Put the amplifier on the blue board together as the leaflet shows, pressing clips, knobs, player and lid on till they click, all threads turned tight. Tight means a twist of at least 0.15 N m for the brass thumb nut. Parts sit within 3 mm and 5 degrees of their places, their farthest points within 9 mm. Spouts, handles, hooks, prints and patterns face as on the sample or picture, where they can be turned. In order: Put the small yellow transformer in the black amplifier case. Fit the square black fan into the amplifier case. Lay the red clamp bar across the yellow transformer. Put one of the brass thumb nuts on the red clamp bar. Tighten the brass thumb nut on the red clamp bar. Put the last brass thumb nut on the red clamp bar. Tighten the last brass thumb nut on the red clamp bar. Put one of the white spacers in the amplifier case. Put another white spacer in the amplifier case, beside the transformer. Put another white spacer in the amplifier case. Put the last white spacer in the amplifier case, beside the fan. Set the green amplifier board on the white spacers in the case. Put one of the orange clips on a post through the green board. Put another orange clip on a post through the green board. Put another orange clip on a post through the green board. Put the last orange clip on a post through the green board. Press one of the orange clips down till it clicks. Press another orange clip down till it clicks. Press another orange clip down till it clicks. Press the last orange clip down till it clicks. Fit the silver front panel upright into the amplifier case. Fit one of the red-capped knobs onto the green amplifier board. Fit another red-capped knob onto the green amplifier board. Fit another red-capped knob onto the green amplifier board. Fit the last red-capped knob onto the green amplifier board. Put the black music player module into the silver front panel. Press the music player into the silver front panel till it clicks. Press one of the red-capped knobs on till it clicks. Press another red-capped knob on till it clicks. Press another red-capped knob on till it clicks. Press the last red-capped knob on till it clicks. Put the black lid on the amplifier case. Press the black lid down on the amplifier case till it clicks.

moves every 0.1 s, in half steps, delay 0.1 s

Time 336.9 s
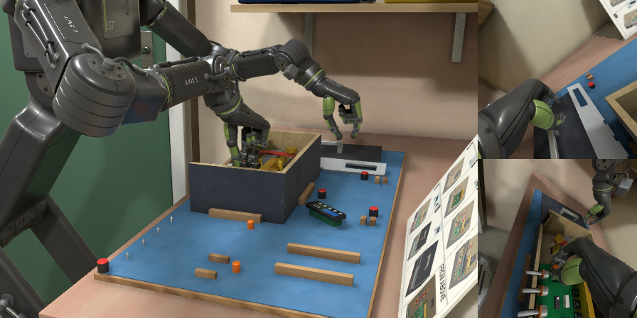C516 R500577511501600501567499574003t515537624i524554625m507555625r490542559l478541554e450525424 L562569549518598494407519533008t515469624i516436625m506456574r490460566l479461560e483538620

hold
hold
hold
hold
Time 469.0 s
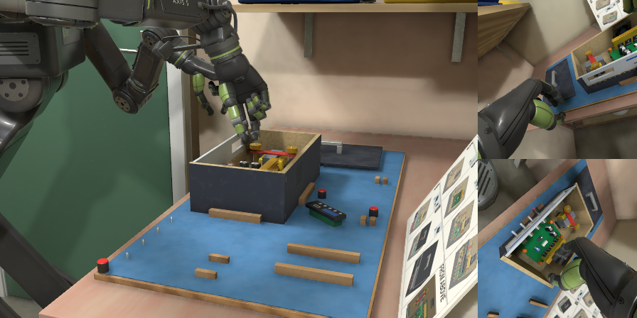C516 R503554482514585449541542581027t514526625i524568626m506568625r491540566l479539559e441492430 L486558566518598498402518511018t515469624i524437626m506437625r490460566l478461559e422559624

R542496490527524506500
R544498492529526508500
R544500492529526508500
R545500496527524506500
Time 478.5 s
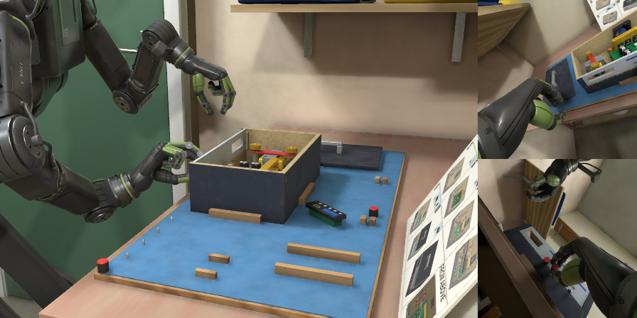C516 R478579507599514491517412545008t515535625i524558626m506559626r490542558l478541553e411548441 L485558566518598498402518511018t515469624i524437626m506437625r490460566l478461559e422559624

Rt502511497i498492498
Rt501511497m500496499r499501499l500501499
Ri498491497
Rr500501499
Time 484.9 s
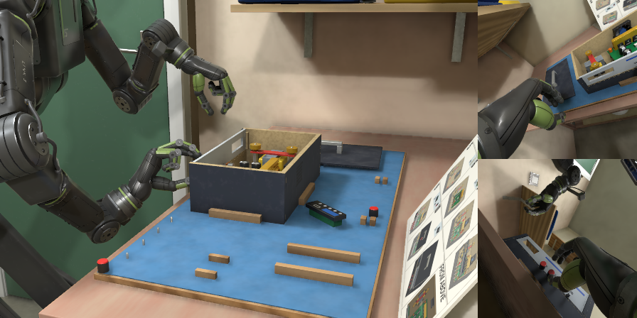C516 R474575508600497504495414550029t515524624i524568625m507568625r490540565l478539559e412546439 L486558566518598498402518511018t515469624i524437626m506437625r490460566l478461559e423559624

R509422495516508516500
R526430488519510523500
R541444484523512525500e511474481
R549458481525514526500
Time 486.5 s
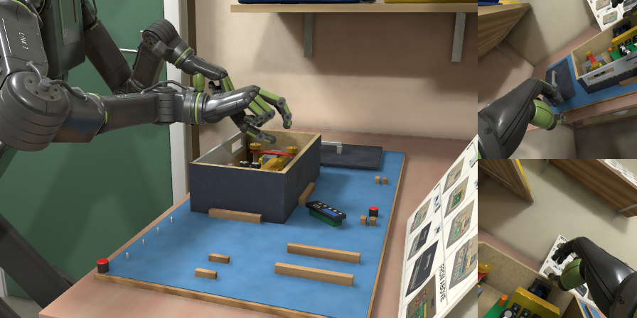C516 R520555487572569491566428479027t515526624i524568625m507568625r490540566l478539559e427531434 L486558566518598498402518511018t515469624i524437626m506437625r490460566l478461559e423559624

R567498469524512528500
R565502471523512525500e540484514
R565504471523514525500e544484518
R565506471524514528500
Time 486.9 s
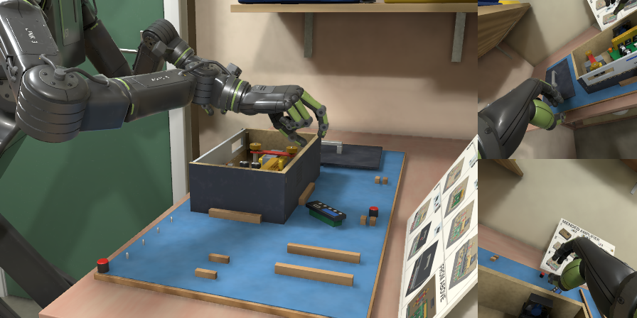C516 R534557481556583499576448461027t515526624i524568625m507568625r490540566l478539559e436528437 L486558566518598498402518511018t515469624i524437626m506437625r490460566l478461559e423560624

R562508472524514528500
R559514472523514525500
R556522474523514525500
R554534473523514525500
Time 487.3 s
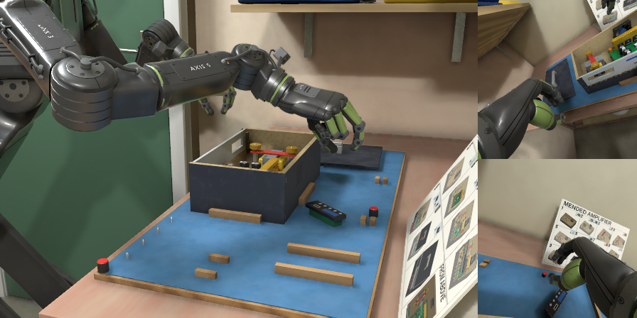C516 R547560474538592509579473445027t515526624i524568625m507568625r490540566l478539559e445527444 L486558566518598498402518511018t515469624i524437626m506437625r490460566l478461559e422559624

R550546477523512523500
R539564481518510519500
R526576488512508514500
R511568493
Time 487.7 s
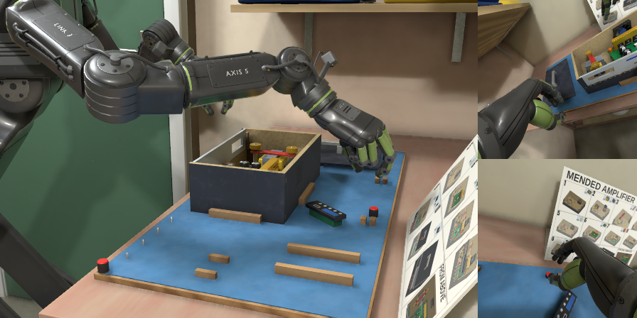C516 R557572470524595521577495436027t515526624i524568625m507568625r490540566l478539559e453527454 L486558566518598498402518511018t515469624i524437626m506437625r490460566l478461559e422559624

R502550498500502502500
R498526500
hold
hold
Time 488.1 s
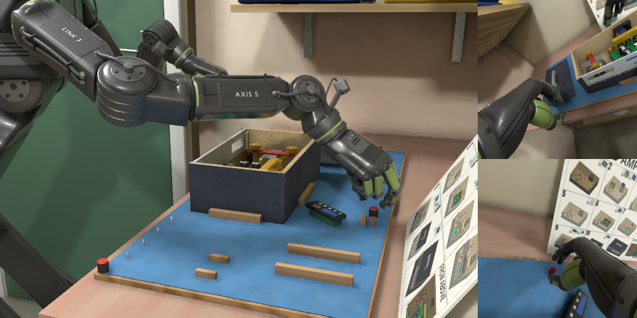C516 R558582469522595522576497435027t515526624i524568625m507568625r490540566l478539559e454529457 L486558566518598498402518511018t515469624i524437626m506437625r490460566l478461559e422559624

hold
hold
R495510503502500500500e504498503
R495522503502500502500e503500507
R496524501502500502500
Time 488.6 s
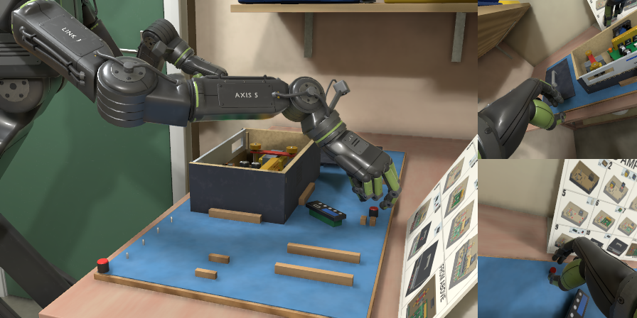C516 R558584470522595523576498435027t515526624i524568625m507568625r490540566l478539559e454529457 L486558566518598498402518511018t515469624i524437626m506437625r490460566l478461559e422559624

R497518504
hold
R498500502
Rt500505500i500495500m500496501
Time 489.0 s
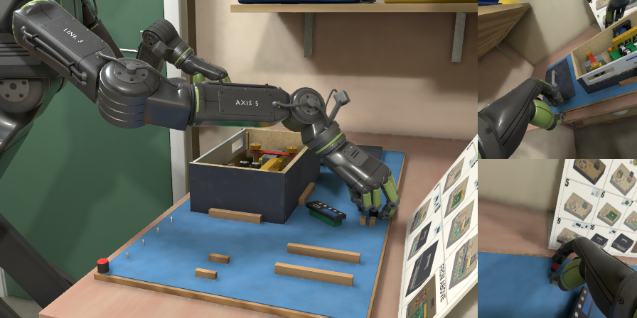C516 R558587470521595523576499435027t515526624i524568625m507568625r490540566l478539559e454530458 L486558566518598498402518511018t515469624i524437626m506437625r490460566l478461559e422559624

hold
Rt500505500i500494500m500495500
Rt500504500i500494500m500494500
Rt500504500i500494500m500493499
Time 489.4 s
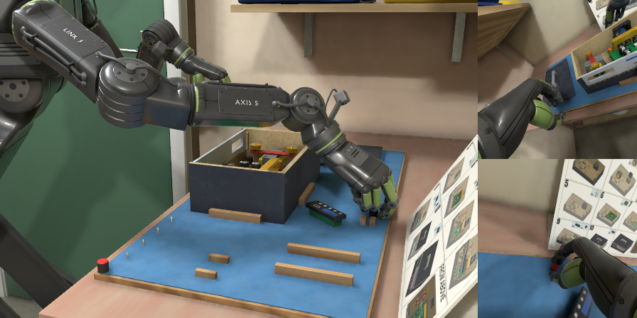C516 R558587469521595523576499435016t515532624i524561626m507565626r490540566l478539559e454530458 L486558566518598498402518511018t515469624i524437626m506437625r490460566l478461559e422559624

Rt500504500i500494500m499493499
Rt500499500i500499500m499493500
Rt500499500m500494500
Rm500494499
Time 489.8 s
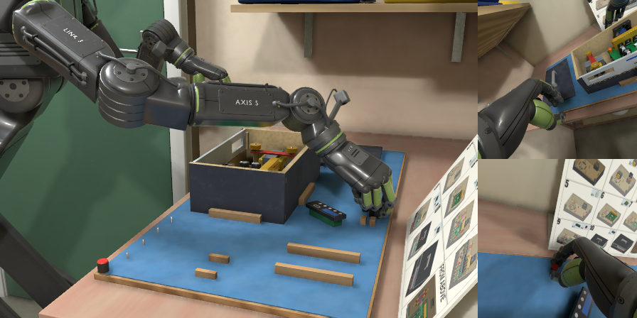C516 R558587469521595523576499435013t515532625i524559626m507560626r490540566l478539559e454530458 L486558566518598498402518511018t515469624i524437626m506437625r490460566l478461559e422559624

Rm500493499
Rt500506499i499496499m499497499
Rt501511497i499494498m499495497r500501498l501500498
Rr500500497
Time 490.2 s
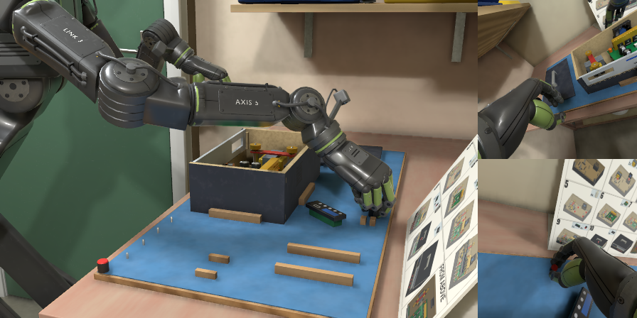C516 R558587470521595523576499435010t515533625i524557626m506558626r490540565l479539559e454530458 L486558566518598498402518511018t515469624i524437626m506437625r490460566l478461559e422559624

Rt501510497i499494498m500494497r500500497l501500497
Rr500500497
Rr500500497l500500498
Rr500500497l500500498
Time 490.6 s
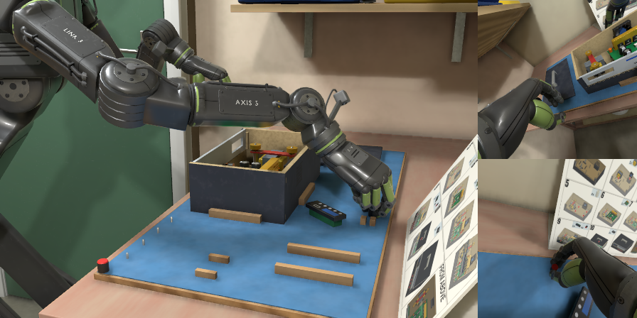C516 R558587470521595523576499435009t515533624i524557626m507558625r491540561l479539556e454530458 L486558566518598498402518511018t515469624i524437626m506437625r490460566l478461559e422559624

R495498503
R496484501m499495498r500501497l500501498
R498466502
R498442502t501507498i499496499m500496499l500501498
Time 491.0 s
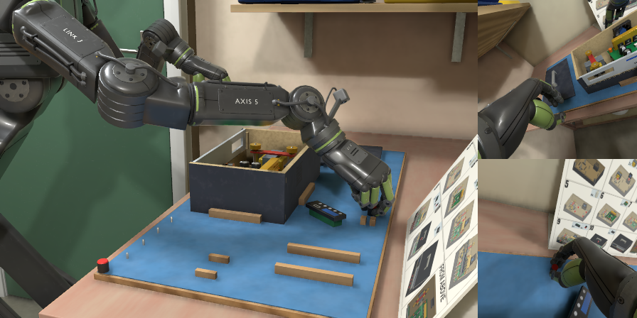C516 R558584470521595523576499435009t515533624i524557625m506557625r491541558l479540553e454529457 L486558566518598498402518511018t515469624i524437626m506437625r490460566l478461559e422559624

R493424503498498498500r499502499l500501499
R487408506495498493500r499502500
R477404509491496489500l500500501
R460416514488494484500e471484451
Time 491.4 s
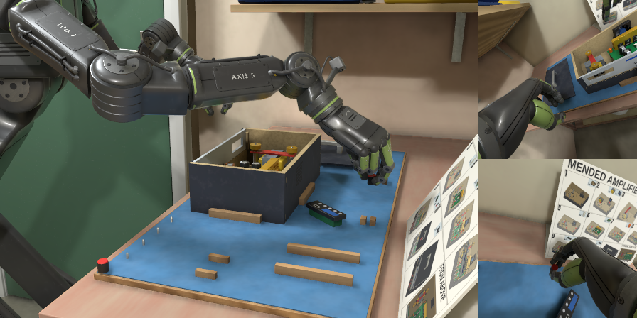C516 R555566471525595520577493436010t515533624i524557626m507558626r490542557l478541552e452525450 L486558566518598498402518511018t515469624i524437626m506437625r490460566l478461559e422559624

R445434520483494477500t501509497i499495498
R434456527480492473500l500500499
R425472530478490471500t501510497m499495498r500500499
R419486533478490469500
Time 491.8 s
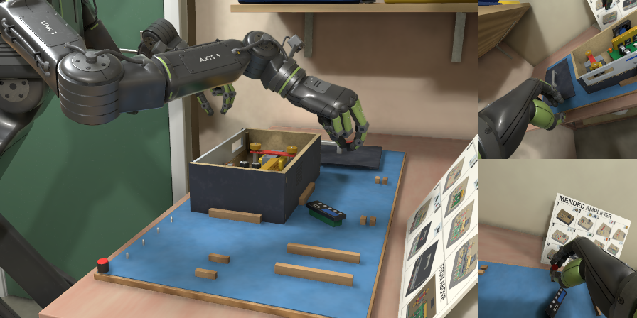C516 R543555475542590509577470444009t515533624i524557625m506558626r490543557l478541552e441526439 L486558566518598498402518511018t515469624i524437626m506437625r490460566l478461559e422560624

R416492535478490469500r500501499l500501499
R412496536478490471500r500501499e449512473
R408498537478490471500e453510477
R406502537478490469500e454514483
